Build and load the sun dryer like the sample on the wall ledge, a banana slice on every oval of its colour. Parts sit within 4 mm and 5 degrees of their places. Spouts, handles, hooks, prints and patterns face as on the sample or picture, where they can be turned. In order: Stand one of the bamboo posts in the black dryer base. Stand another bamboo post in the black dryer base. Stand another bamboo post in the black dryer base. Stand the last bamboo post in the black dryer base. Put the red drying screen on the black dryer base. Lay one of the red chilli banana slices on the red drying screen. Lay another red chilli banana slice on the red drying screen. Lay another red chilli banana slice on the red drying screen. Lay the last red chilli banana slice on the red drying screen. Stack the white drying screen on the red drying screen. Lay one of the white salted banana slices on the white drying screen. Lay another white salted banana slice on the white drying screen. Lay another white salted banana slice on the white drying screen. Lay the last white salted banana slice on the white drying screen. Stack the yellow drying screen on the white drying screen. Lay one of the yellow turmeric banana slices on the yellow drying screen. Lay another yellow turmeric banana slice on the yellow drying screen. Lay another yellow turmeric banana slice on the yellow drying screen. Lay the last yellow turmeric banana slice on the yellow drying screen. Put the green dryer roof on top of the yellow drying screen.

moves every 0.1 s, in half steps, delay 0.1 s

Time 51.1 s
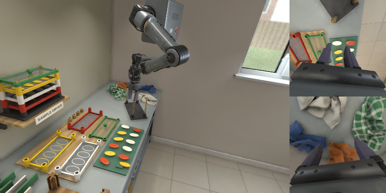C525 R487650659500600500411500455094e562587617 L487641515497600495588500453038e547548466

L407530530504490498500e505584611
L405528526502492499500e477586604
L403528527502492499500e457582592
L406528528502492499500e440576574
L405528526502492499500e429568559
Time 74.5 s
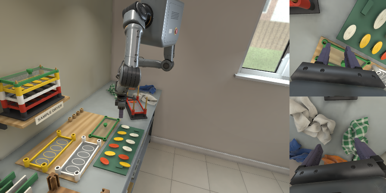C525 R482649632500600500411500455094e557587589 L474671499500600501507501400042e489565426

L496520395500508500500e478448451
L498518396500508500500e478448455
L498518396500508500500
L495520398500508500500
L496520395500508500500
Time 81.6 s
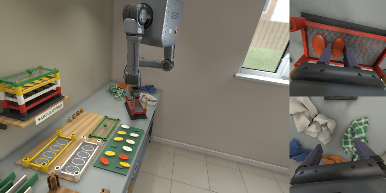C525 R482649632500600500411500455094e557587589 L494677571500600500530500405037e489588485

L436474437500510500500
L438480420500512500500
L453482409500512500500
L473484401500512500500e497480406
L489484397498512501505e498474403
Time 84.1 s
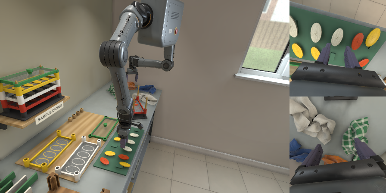C525 R482650632500600500411500455094e557587589 L489680433500600501479501402042e474539409

L504516445
L505516468500502500500
L501512486
hold
hold
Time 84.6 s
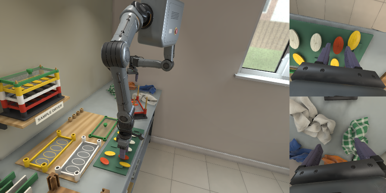C525 R482649632500600500411500455094e557587589 L489683424499600501476501403042e476540409

hold
hold
L500512500497500499500
L500524500497500499488
L501524502
L500516500
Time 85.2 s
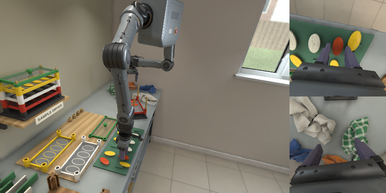C525 R482649632500600500411500455094e557587589 L490687424500600500476500403042e478544411

L499508498
hold
hold
L498480517500498500500
L494462540500496500500
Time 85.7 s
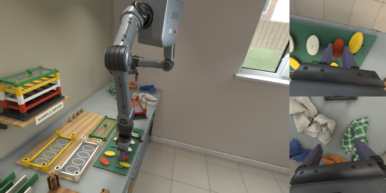C525 R482650632500600500411500455094e557587589 L489688425500600500476499403031e478543411

L485464569500492500500
L479474596500490500500
L479480609500488500500e489512508
L482482610500488500500
L483482607500490500500
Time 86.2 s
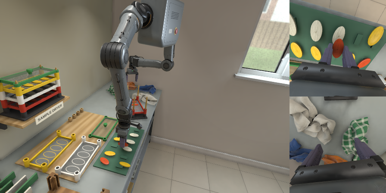C525 R482649632500600500411500455094e557587589 L485679448500600499485499401031e474543411

L483482607500490500500
L480482606502488499500
L481482608502488499500
L481482608500488500500
L481484608500488500500
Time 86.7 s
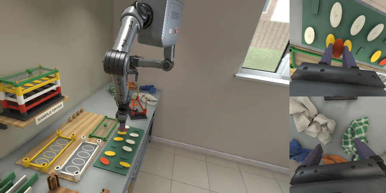C525 R482650632500600500411500455094e557587589 L480674478500600500495500400031e478554418

L479484607500490500500e515556544
L480482606500490500500e517558552
L481480608500488500500e525560559
L486482608500486500500e530560568
L488490609500486500500e526560577
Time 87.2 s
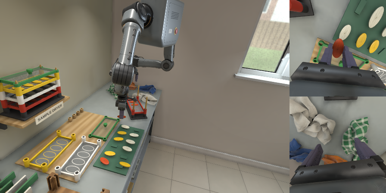C525 R482650632500600500411500455094e557587589 L475669507500600500507500400031e484570433

L491494609500488500500e519556585
L498498610500490500500e509550588
L508502607500490500500e499544587
L528508601500488500500e489534581
L551514593500488500500e485526577
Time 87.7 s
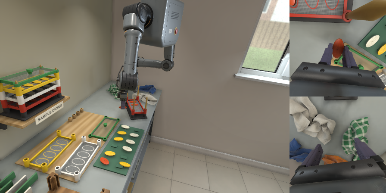C525 R482649632500600500411500455094e557587589 L476669540500600499519499402031e486583457

L570518578500490500500e487520568
L582520567502490499500e495516562
L583522553502488499500
L575522541502488499500
L550526525
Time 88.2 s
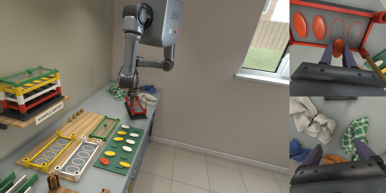C525 R482649632500600500411500455094e557587589 L497675558500600500530499405031e485587474

L526526513
L507516505
hold
hold
L499500498
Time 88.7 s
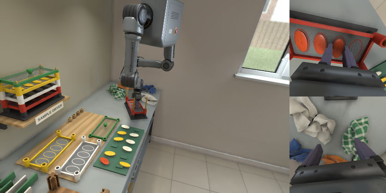C525 R482649632500600500411500455094e557587589 L500678559501600500530500405031e486588477

L499502498
L499508498501500502500
L498512496
L498512496
L500508500500500500506
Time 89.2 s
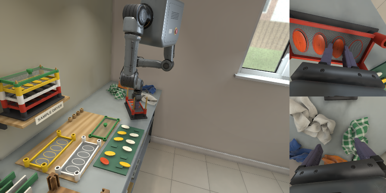C525 R482650632500600500411500455094e557587589 L500680559500600500530500405031e486588477

hold
L500500500
hold
hold
hold
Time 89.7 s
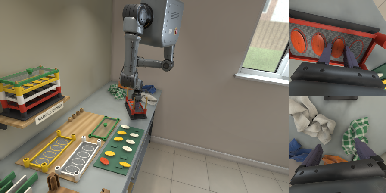C525 R482649632500600500411500455094e557587589 L500681559500600500530500405037e486588478

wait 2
L485478492500502500500
L468458483500506500500
L441460466500512500500
L419470455500516500500
L414476442500518500500e489486438
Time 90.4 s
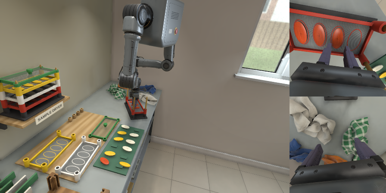C525 R482649632500600500411500455094e557587589 L490674554500600501524501403037e484586467

L418478433500518500500
L430480422500518500500
L446482413500518500505
L461490403500518500500
L473500396498518501500e492460422
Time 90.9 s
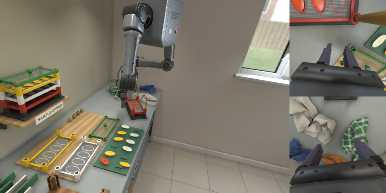C525 R482649632500600500411500455094e557587589 L471668533500600501507501400037e486580448

L483506393498518501500e478454421
L487508393500518500500e471448422
L492512393500518500500
L492514393500518500500
L496514393500518500500
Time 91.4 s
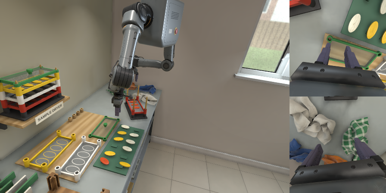C525 R482649632500600500411500455094e557587589 L467670500500600501487501401042e478565427

L497514394500518500500
L499514394500518500500
L496514393500518500500
L495514391500518500500
L496514393500518500500
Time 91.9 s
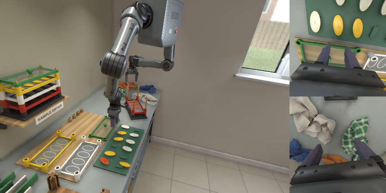C525 R482649632500600500411500455094e557587589 L466674473500600501472501404042e471548415

L496514393500518500500
L496514393500518500500
L496512393500518500500
L497512394500518500500
L497514394500518500500
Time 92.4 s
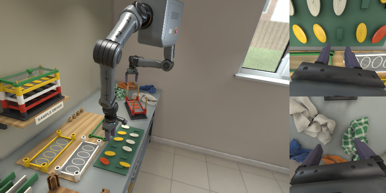C525 R482649632500600500411500455094e557587589 L465678440501600501454501411042e467538410

L497514394500518500500
L497514402498518501500
L497514415498516501500
L498514442500510500500
L500516466500504500500
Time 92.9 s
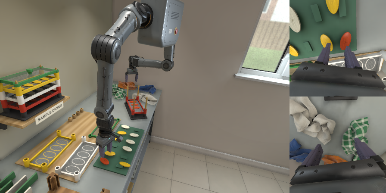C525 R482650632500600500411500455094e557587589 L464681417500600501441501419042e468536409

L501510486
hold
hold
hold
L500514500e499514507
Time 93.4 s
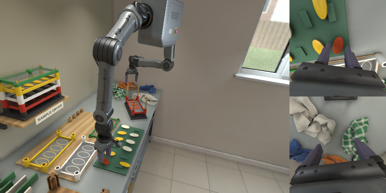C525 R482649632500600500411500455094e557587589 L465683414500600501441501419042e468538410

L500526500498502501500
L499524503
L501514502500500500488
L499508498
hold
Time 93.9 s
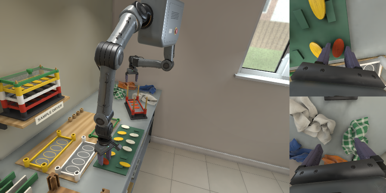C525 R482650632500600500411500455094e557587589 L464688414500600500440500420042e470543412

hold
hold
hold
hold
hold
hold
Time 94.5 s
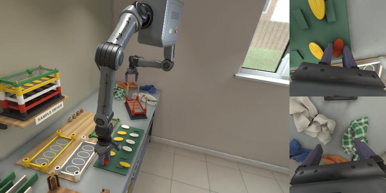C525 R482650632500600500411500455094e557587589 L464688414500600500440500420031e470543412

L502474508
L503448523500498500500
L504450554500492500500
L506468590500484500500
L511480608500482500500
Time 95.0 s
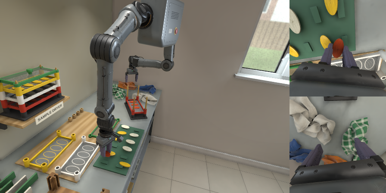C525 R482650632500600500411500455094e557587589 L465678426500600500446500416031e466535409

L510484606500482500500
L507484605500482500500
L506484608500482500500
L507484610500482500500
L509484609502482499500
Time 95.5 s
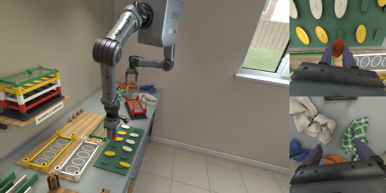C525 R482649632500600500411500455094e557587589 L468674456500600500461499408031e469541411

L511486608502482499500
L510486606500482500500e519552526
L510484606500482500500
L508484607500482500500
L510484606500482500500
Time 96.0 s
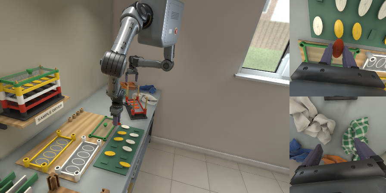C525 R482649632500600500411500455094e557587589 L471669489500600500479500402031e475555419

L510484606500482500500
L510484606500482500500
L510486606500482500500
L508486607500482500500e530558572
L510484606500484500500e524554578
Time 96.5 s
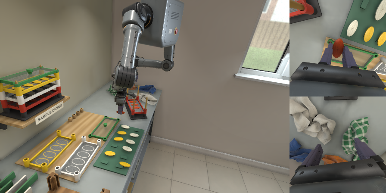C525 R482649632500600500411500455094e557587589 L473665518500600500497500400031e485572436

L511484608500484500500e518550579
L514484606500482500500e511544583
L519484606502480499500e502536583
L528484598502482499500
L550484580500482500500
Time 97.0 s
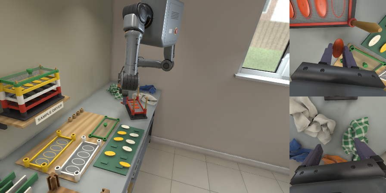C525 R482649632500600500411500455094e557587589 L479660547500600500514500401031e488584458

L575484555500482500500
L590486515500482500500
L593490483500484500500
L578522471500486500500
L556558477500490500500
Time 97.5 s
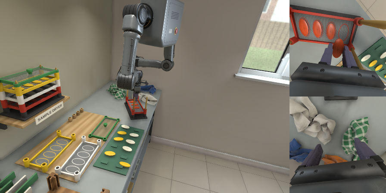C525 R482650632500600500411500455094e557587589 L500660548500600500528500404031e482585462

L528576489
L510578497502498499500e501506522
L500562500e502506520
L497542499e503504514
L500520500e502502508
